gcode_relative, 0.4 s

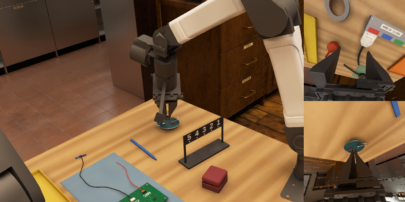R 444 -302 42, 25 -31 -92, 82 57 4, 5. L 399 296 123, -1 -4 -100, 4 100 -4, 75. Camera -47 359 538, 56 -68 -47, -80 -59 -9

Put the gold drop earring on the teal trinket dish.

T1 G91 G1 X-3.3 Y-3.3 Z-16.9 A-0.9 B0.3 C-0.2 S1.3
